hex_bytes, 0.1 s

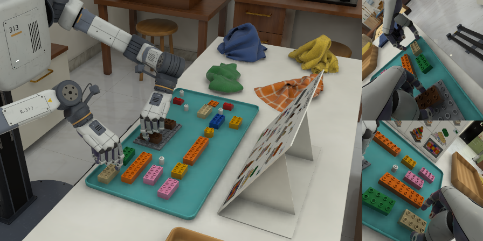R -190 748 965, 0 100 0, 90 0 -43, 30, tips 15 15 125, 15 78 126, 6 44 74, -10 40 66, -22 39 60. L -81 764 1136, 0 100 0, 43 0 90, 19, tips 16 -23 124, 16 -68 126, 6 -45 63, -10 -43 56, -22 -42 51. Camera 800, 1 53 85, 100 -2 0

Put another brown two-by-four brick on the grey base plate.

800800800800800800AD68008008008008008008008008008008008008008008007FE8207A3800800800AFA7F484E8007F77997FF80080383980381E8357FA819828
